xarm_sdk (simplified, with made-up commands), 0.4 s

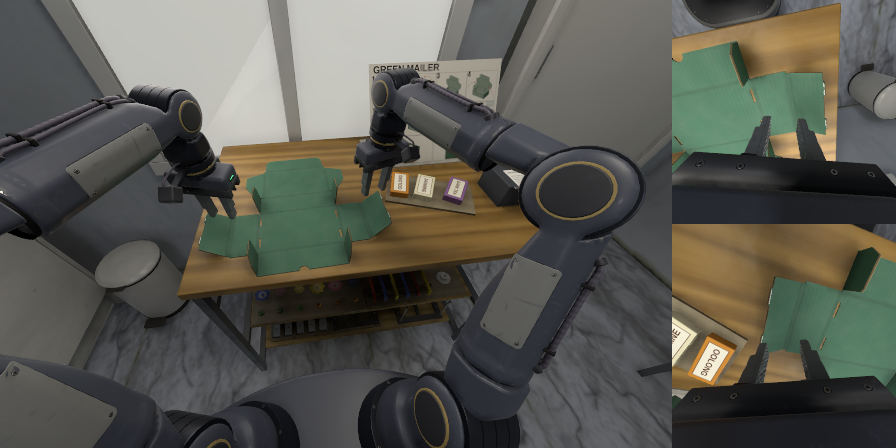R 510 -169 94, 1 7 -100, -36 93 6, 40. L 458 181 109, 10 0 -99, 25 97 3, 33. Base. Camera 51 -11 486, 66 -9 -74, -14 -99 0
right.set_servo_cartesian([510.3, -169.3, 93.9, 176.6, 1.6, -159.1])
right.set_gripper_position(311)
left.set_servo_cartesian([458.5, 181.3, 108.7, 178.3, 5.5, 165.2])
left.set_gripper_position(251)
base.move(0.0, 0.0, 0.0)

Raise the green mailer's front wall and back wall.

right.set_servo_cartesian([528.9, -149.5, 98.1, 179.3, 2.2, -141.7])
right.set_gripper_position(590)
left.set_servo_cartesian([417.2, 128.9, 109.5, 170.6, 8.6, 149.2])
base.move(-0.1, -0.1, 0.0)
